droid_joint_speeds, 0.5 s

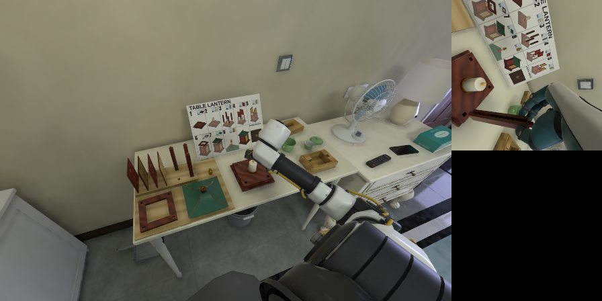R joints -2 50 113 8 -82 17, 411 -531 244, -12 -54 -83, 98 -22 0, 14, tips 15 30 124, 23 60 125, 6 58 126, -10 40 63, -20 36 58. Torso joints 445. Base. Head -34 43. Camera 59 -53 752, 60 -41 -69, -57 -82 0

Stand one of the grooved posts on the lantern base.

[0.04, -0.18, -0.23, -0.17, 0.14, -0.05, 1.00, 0.000, 0.000, 0.000, 0.000, 0.000, 0.000, 0.000, 0.000, 0.000, 0.000, 0.000, 0.000, 0.000, 0.000, 0.000, 0.000, 0.000, 0.000, 0.000, 0.00, 0.00]
